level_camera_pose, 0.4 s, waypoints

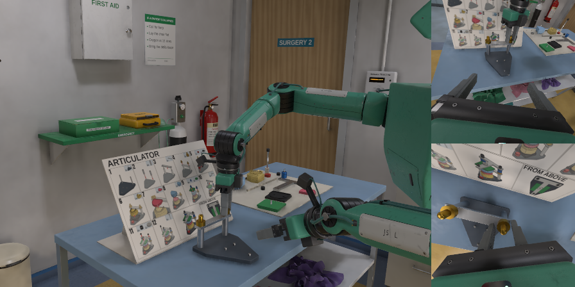R 43 441 1118, -1 100 1, 26 -1 96, 35. L 168 385 849, -42 50 76, 88 1 48, 110. Base. Camera 540, 1 21 98, 100 -3 0
R511610529499600501526499596035 L542596462458550576588501548110 B500500500

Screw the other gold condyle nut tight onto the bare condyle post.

R511610529499600501455499589035
